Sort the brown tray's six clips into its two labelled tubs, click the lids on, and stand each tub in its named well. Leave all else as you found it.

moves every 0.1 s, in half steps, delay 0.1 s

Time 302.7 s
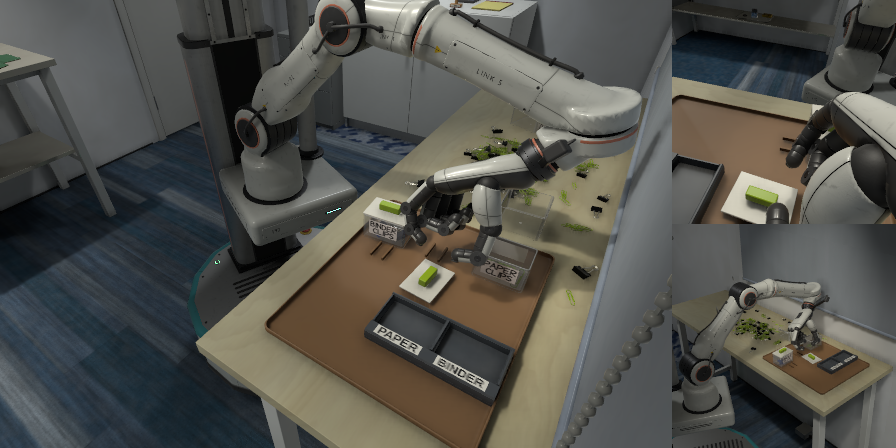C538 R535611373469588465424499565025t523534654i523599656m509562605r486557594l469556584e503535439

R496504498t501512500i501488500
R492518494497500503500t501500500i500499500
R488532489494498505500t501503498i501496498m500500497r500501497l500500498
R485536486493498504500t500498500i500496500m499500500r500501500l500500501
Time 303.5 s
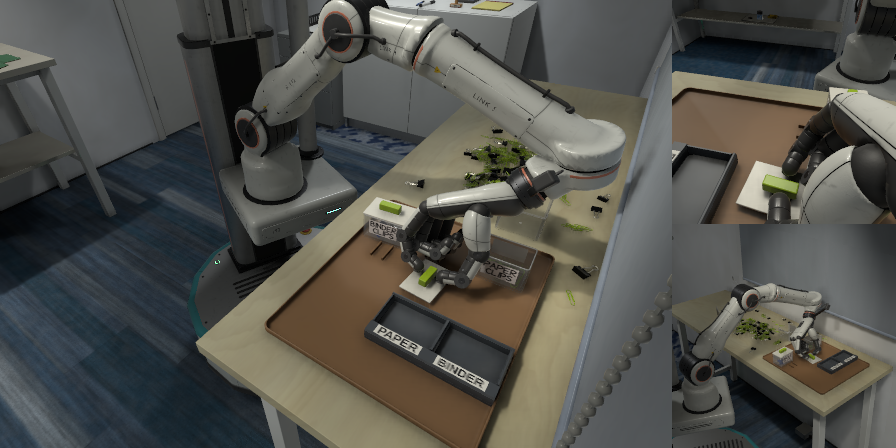C538 R531621369466585460424500565009t525544655i525588657m509561605r486557594l469556585e504537437

Rt500501500i500499500m500501500r500499500l501500500
Rt500501500i500498500l501500500
Rt499499502i499503502r500500501l500500501
Rt500500501i500499501
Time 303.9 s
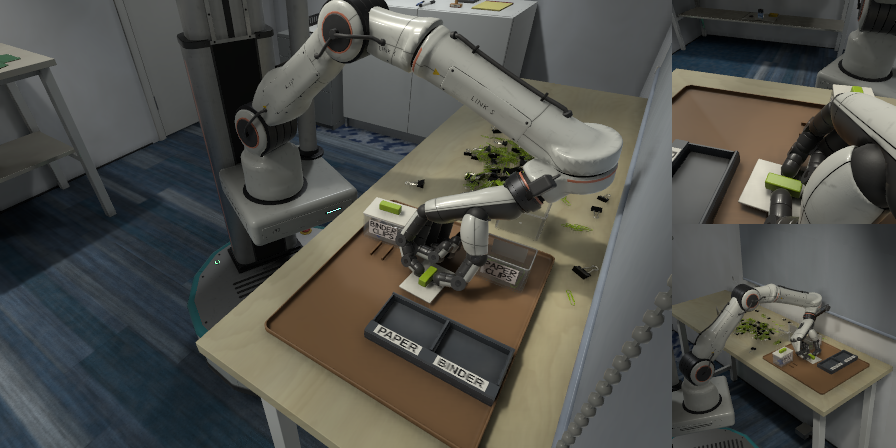C538 R531621368467585460423500564006t525547654i525585656m509562605r486557594l470556584e504537437

Rt499504501i500496501
Rt500505500
Ri501495500
Rt500499500i500499500
Rt500505498i501494497m500500498r500500498l501500498
Rt501511495i502489494m500499495r500500496l501501496
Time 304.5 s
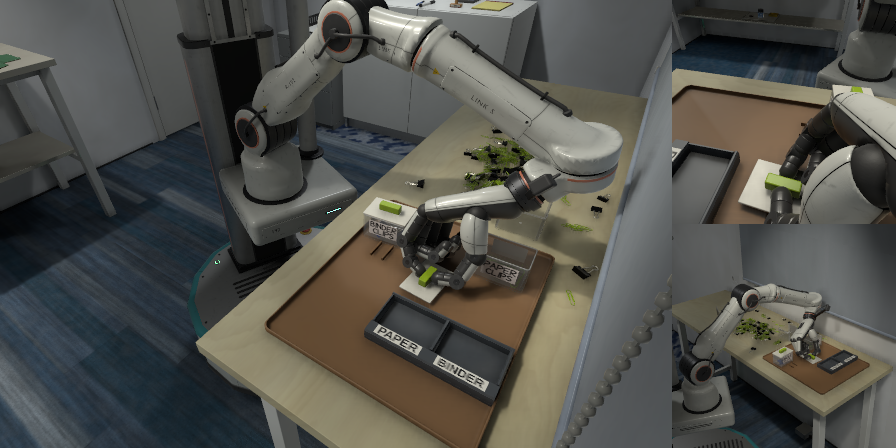C538 R531621368467585460423500564001t525550654i526582657m509562605r486557593l470556584e504537437

Rt502516492i503485491r500500496
Rt501513494i502487493m500500495r500500496l501501496
Rt501511495i502489494m500500495r500500496l501501497
Rt500506497i501493496r500501496l501501497
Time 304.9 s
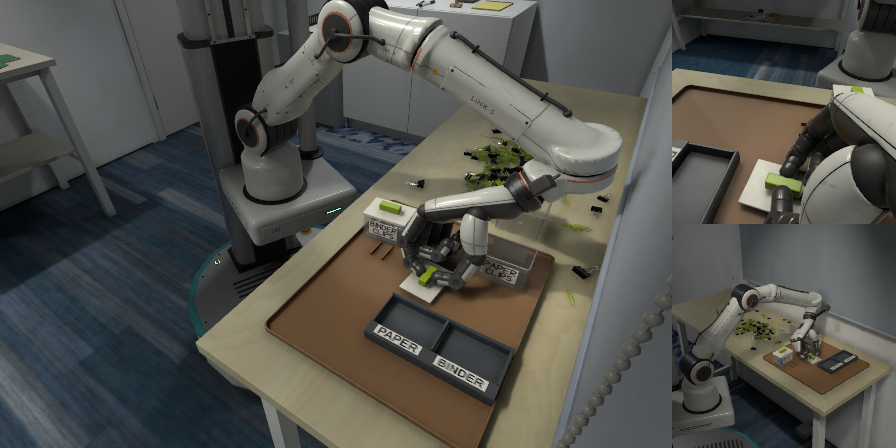C538 R531621368466585460423500564000t525551654i526581656m509562598r486557588l470557579e504537437

Rt500505498i501494497m500500496r500501496l500501497
Rm500500496r500501496l500501497
R498496501m500500496r500501496l500501497
R497478503500498500500m500501496r500501496l500501497
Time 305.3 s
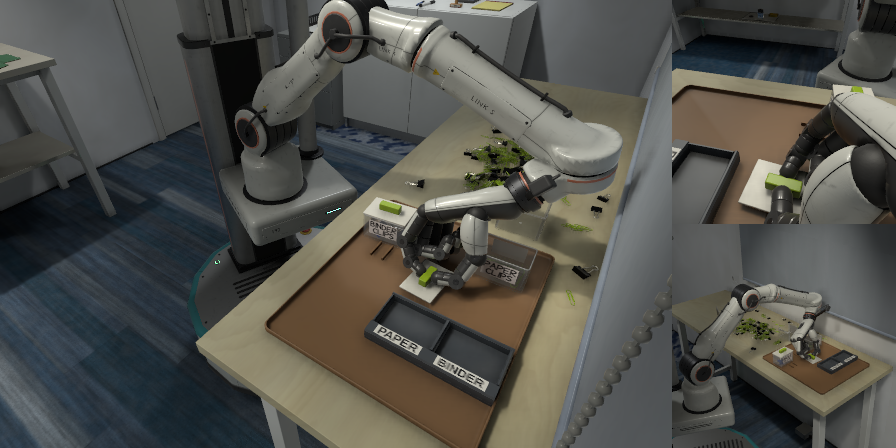C538 R531621369466585460424500564000t525551654i526581656m510562593r486558583l470558575e504537437

R498458504500492500500r499501497l500501497
R501458507500480500500m500502498r499502498
R502468511500470500500t501508497i502492496
R502474514500464500500t501509496i502490495r500502499
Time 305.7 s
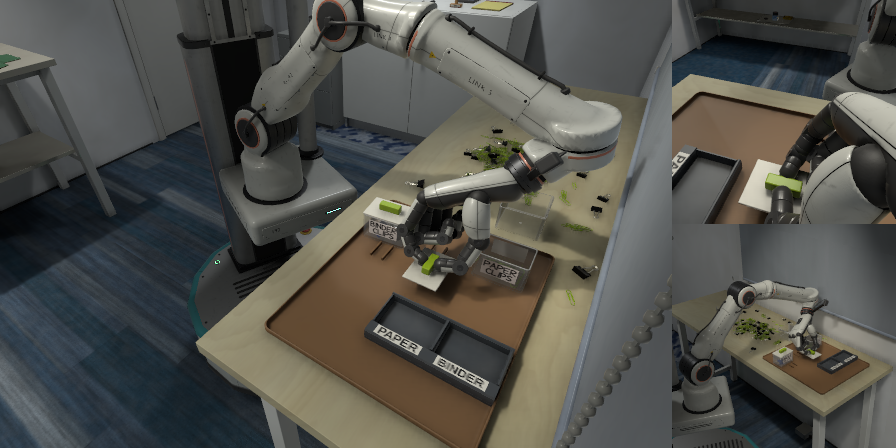C538 R532614370472586456415500553000t525551654i526581656m509564589r486560580l469560572e500531442

R503474516500462500500t501511495i502489494
R503476516498462501500t501513494i502487493
R503478516498462501500t502514493i503486492
R506478516500460500500
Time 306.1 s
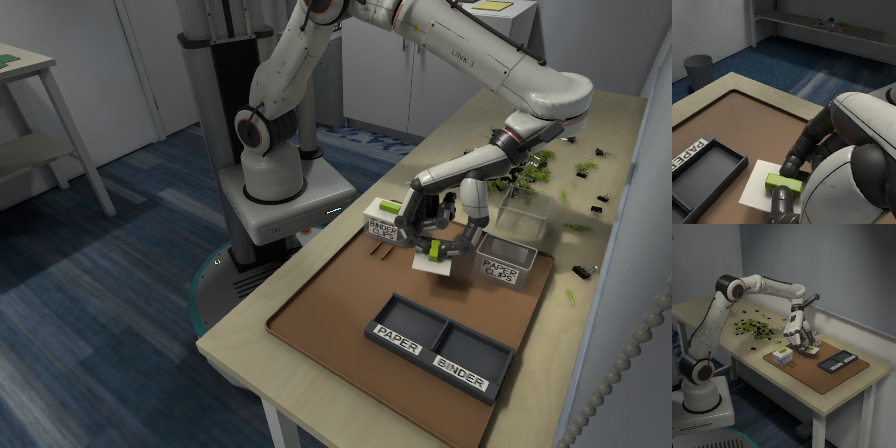C538 R534609373486585450404500526000t525551654i526581656m509564589r486561579l469560572e493522452

R506478516500460500500t502515493i503485492
R506478516500462500500
R505480514499462498500
R508480515499462498500
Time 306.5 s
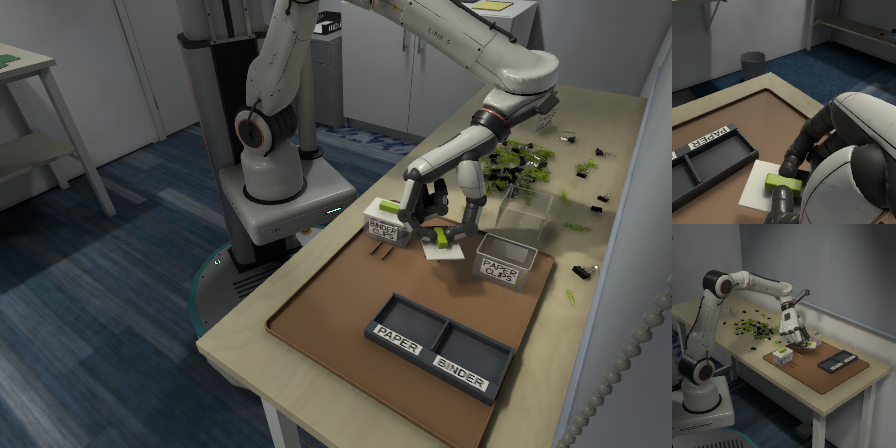C538 R537605376502585447400500496000t525551654i527581656m509564589r486561579l469560572e483516461

R509482513500462500500
R512482514500462500500
R511484512502462499500
R511484512502462499500
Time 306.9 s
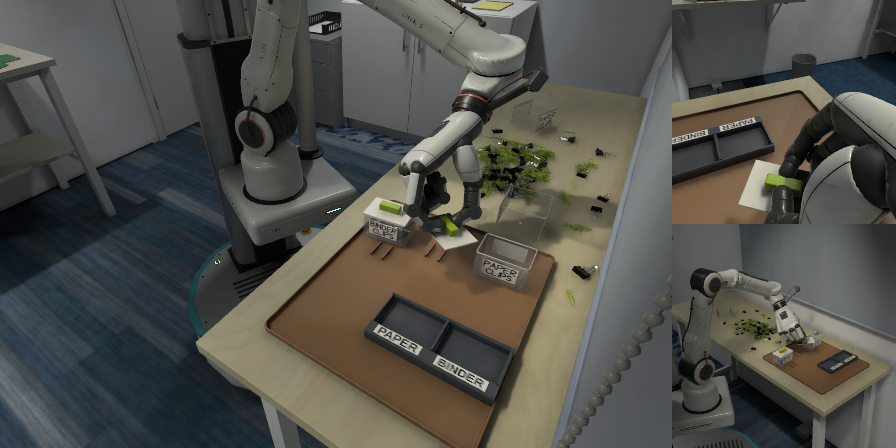C538 R541602378518585451405501467000t525551654i527581656m509564589r486561579l469560572e473511467

R512486511500460500500
R515488511500460500500
R515490508499462498500
R517492504499462498500
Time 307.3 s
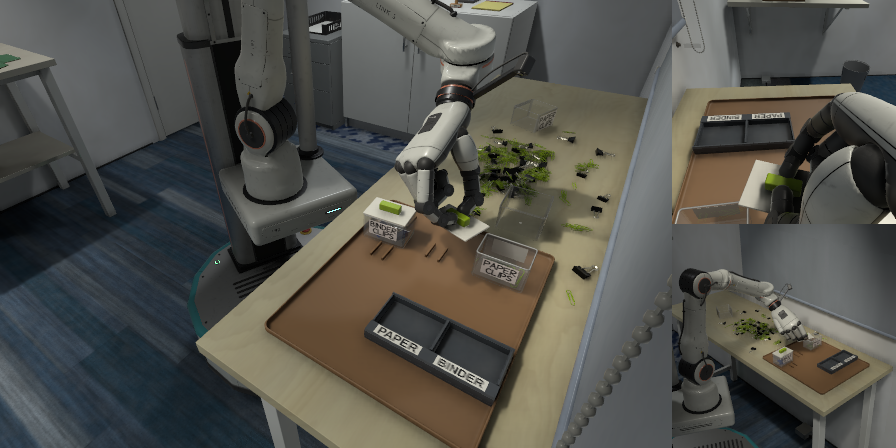C538 R545600381531585458419501441000t525551654i527581656m509564589r486561579l469560572e462509473

R518494500500462500500
R519498497502462499500
R520502496500466497500
R520506490499476498500
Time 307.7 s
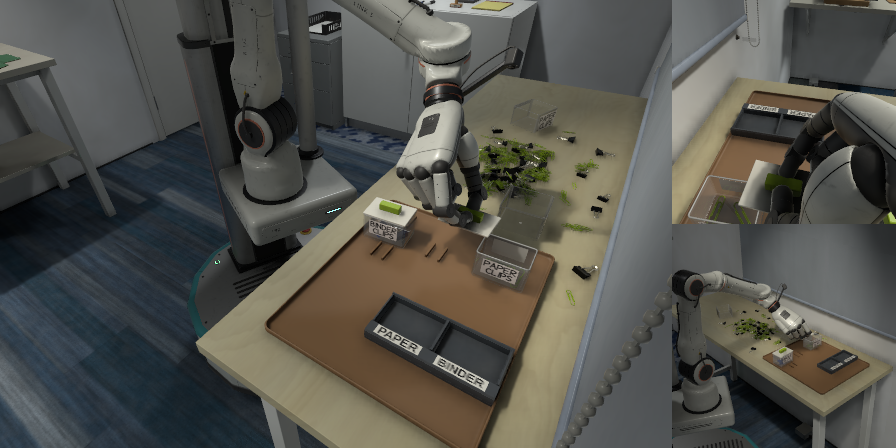C538 R550600381542585468439501421000t525551654i527581656m509564589r486561579l469560572e456508476

R521508487500484500500
R513506491t502513495i502486493m500500499
Rt503514494i502485492
R497498500499500498500i502486492
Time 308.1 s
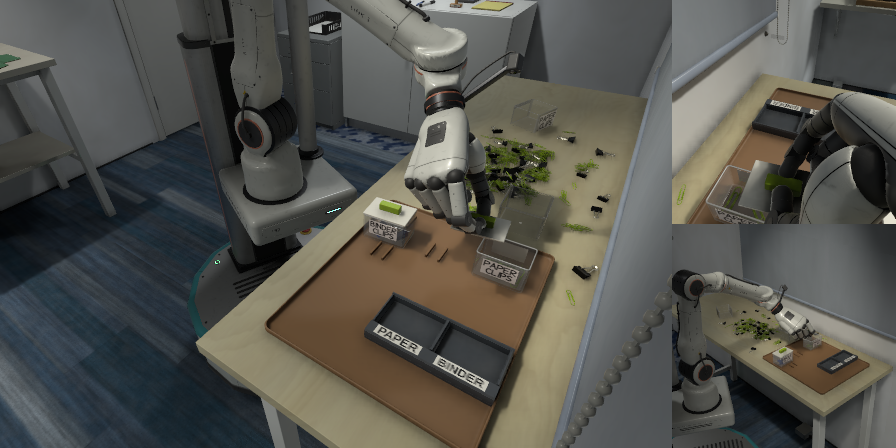C538 R554601380544585472445501417000t525551654i527580657m510564589r486561579l469560572e457509475

Rt502509497i501490495r499501499
Rt502506498i501493496
R502498499t501506498
R516500488500504500500
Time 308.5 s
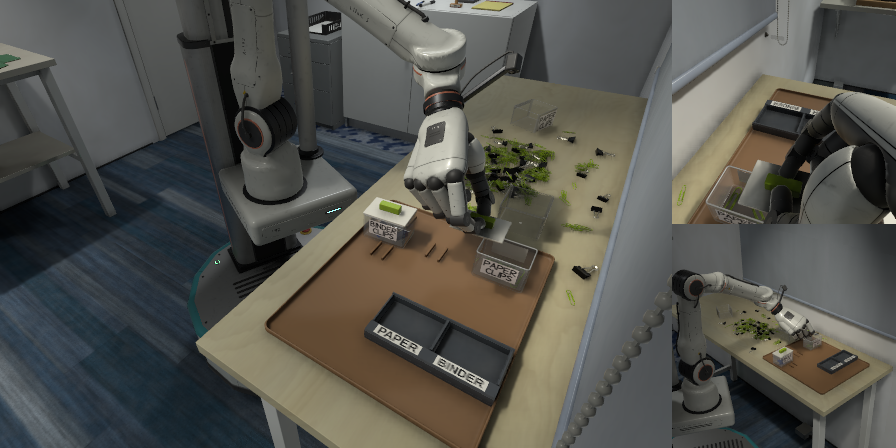C538 R554601380545585471445501417000t525550654i526580657m510564588r485561579l469560572e457509475

R533502479498506501500
R544510472498506504500
R543514470498506504500t501509497i501492496
R530518479498504501500t502510496i502490495
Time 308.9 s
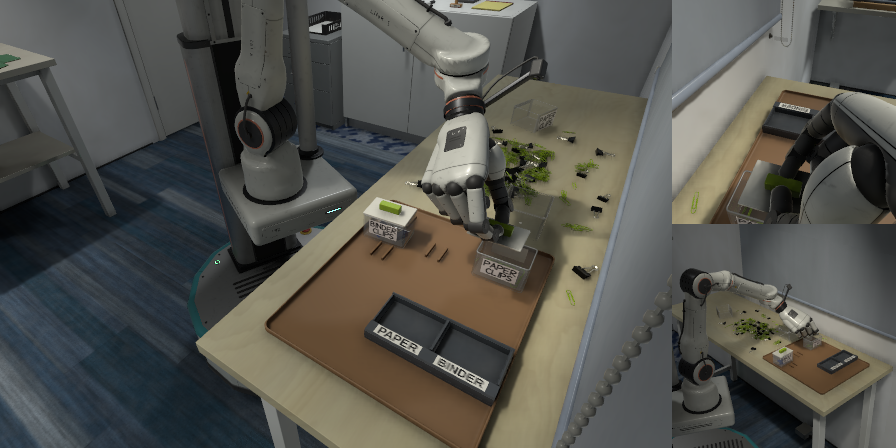C538 R562603374541586469441499419000t525551654i526580657m510564588r485561579l469560572e468510469

R512520492t502512495i502489494
R502518499t502513494i503487493
R497514500t501509496i501491495
R497512500t501506497i501493496
